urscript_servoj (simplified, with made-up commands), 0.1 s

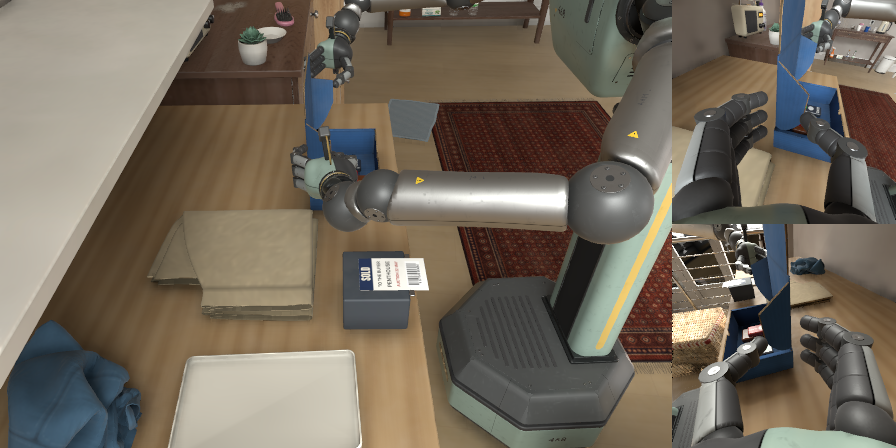R joints 36 52 -33 80 -58 38 121, 615 -205 166, 26 93 -25, 96 -27 0, 38, tips 0 -29 145, 23 27 147, 0 27 147, -23 27 146. L joints 57 54 -70 84 -30 42 139, 630 145 168, 18 -95 -24, -98 -19 1, 38, tips 0 28 145, 23 -27 147, 0 -27 147, -23 -27 146. Torso joints 732. Base. Camera 621 1012 721, -2 -77 -64, -100 3 -1
right: servoj([0.6220, 0.9161, -0.5679, 1.3966, -1.0132, 0.6632, 2.1049])
right: rq_move(178)
right: set_thumb([0.000, -0.029, 0.145])
right: set_index([0.023, 0.027, 0.147])
right: set_middle([0.000, 0.027, 0.147])
right: set_ring([-0.023, 0.027, 0.146])
left: servoj([1.0011, 0.9388, -1.2192, 1.4593, -0.5310, 0.7389, 2.4241])
left: rq_move(179)
left: set_thumb([0.000, 0.028, 0.145])
left: set_index([0.023, -0.027, 0.147])
left: set_middle([0.000, -0.027, 0.147])
left: set_ring([-0.023, -0.027, 0.146])
set_torso([0.732])
set_base([0.000, 0.000, 0.0000])

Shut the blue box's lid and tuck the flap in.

right: servoj([0.8913, 0.8478, -0.8163, 1.1322, -1.1971, 0.8139, 1.8967])
left: servoj([1.1479, 0.8352, -1.3485, 1.2586, -0.6577, 0.9200, 2.2979])
set_base([0.000, 0.000, 0.0002])
